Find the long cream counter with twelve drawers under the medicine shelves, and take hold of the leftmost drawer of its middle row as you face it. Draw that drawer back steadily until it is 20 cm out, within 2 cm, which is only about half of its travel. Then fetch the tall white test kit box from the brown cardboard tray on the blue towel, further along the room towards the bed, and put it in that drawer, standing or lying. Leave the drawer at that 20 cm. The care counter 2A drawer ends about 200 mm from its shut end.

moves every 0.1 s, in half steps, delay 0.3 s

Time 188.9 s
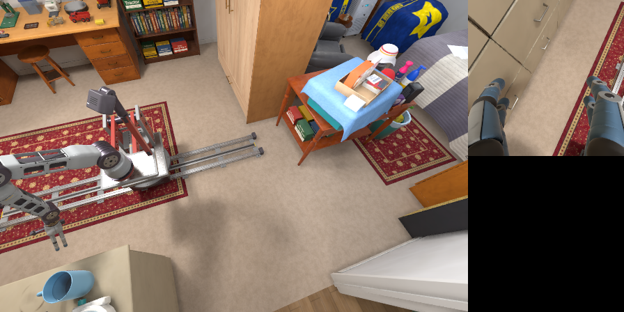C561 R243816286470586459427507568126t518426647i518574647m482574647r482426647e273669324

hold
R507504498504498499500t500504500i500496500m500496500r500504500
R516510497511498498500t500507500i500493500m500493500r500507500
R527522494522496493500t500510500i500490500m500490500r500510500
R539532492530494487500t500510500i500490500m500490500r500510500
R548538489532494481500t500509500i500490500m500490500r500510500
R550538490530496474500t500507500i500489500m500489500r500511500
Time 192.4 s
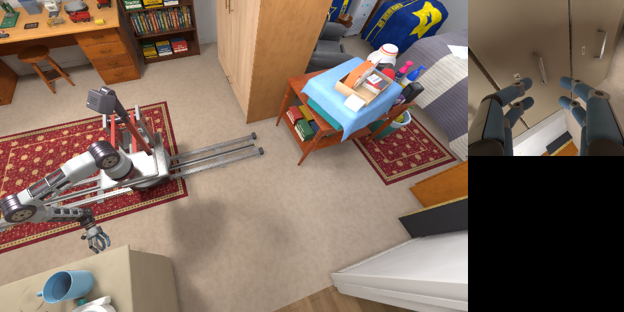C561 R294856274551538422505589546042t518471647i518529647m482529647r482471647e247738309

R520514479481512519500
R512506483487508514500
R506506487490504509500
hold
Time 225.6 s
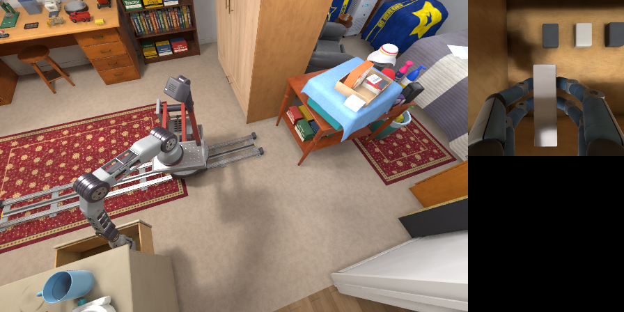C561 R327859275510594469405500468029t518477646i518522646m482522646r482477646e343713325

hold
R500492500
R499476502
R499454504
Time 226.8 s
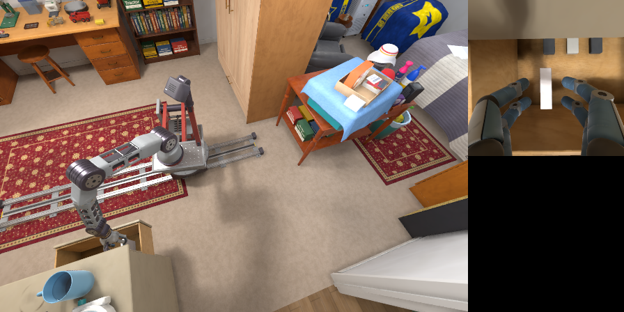C561 R327834277510594469405500468051t518466646i518533646m482534647r482466647e346693332

R498410556
R496422560
R499436552
R498452542
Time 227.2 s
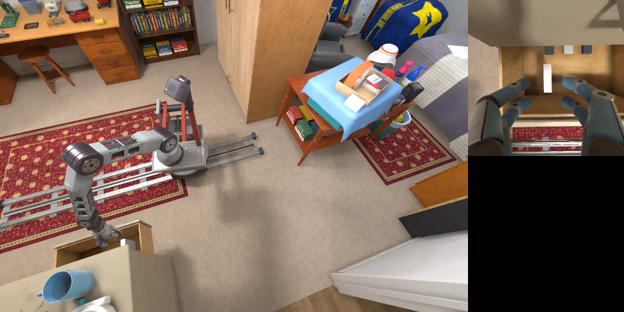C561 R326813283510594469405500468051t518466646i518533646m482534647r482466647e350676342

R500466530
R497478520
hold
hold
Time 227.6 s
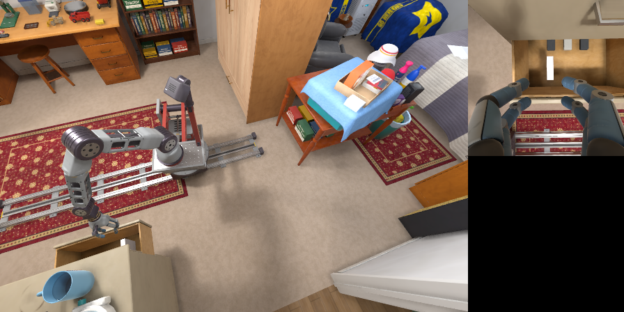C561 R326801293510594469405500468051t518466646i518533646m482534647r482466647e354664354

hold
hold
hold
hold
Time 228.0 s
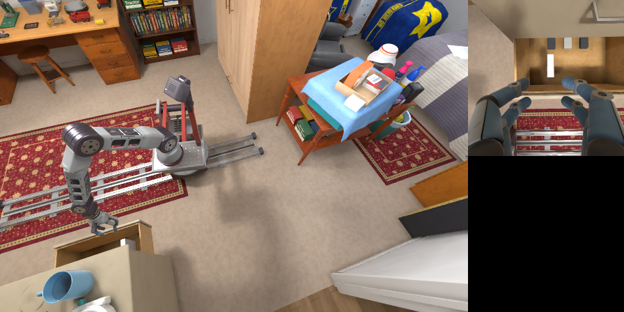C561 R326799295510594469405500468051t518466646i518533646m482534647r482466647e354662356

hold
hold
hold
hold
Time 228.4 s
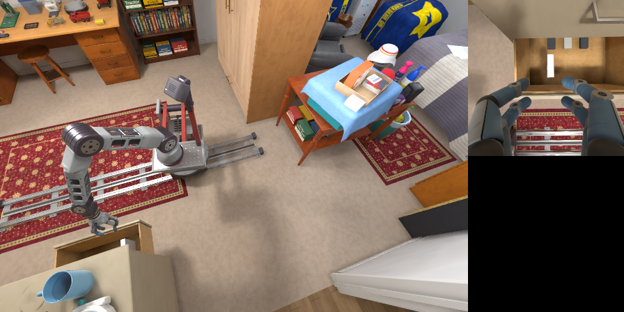C561 R326799295510594469405500468051t518466646i518533646m482534647r482466647e354662356

hold
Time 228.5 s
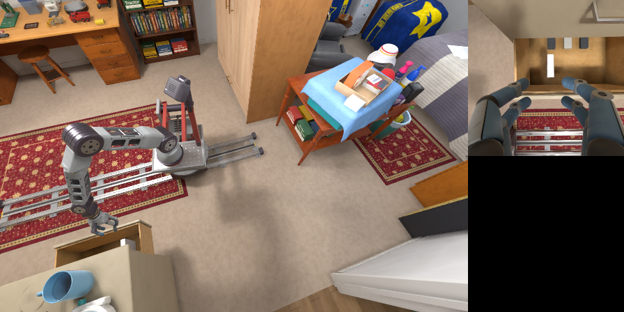C561 R326799295510595469405500468051t518466646i518533646m482534647r482466647e354662356

hold
hold
hold
hold
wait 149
done
